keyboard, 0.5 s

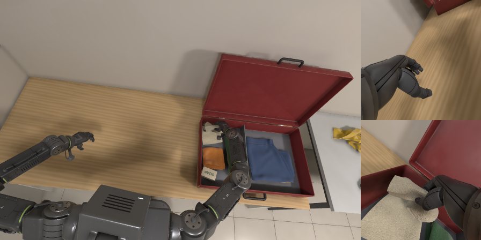R 363 1094 506, -20 97 16, -9 -18 98, 2, tips 15 36 102, 17 53 107, 3 49 106, -11 43 102, -23 43 92. L -379 1007 334, 0 100 0, -62 0 -78, 50, tips 12 -8 105, 18 -70 105, 3 -70 105, -11 -71 102, -23 -73 92. Base. Camera 1965, 11 89 45, 99 -12 0

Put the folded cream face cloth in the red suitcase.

R> f16 s16 q1 x2 L> x1
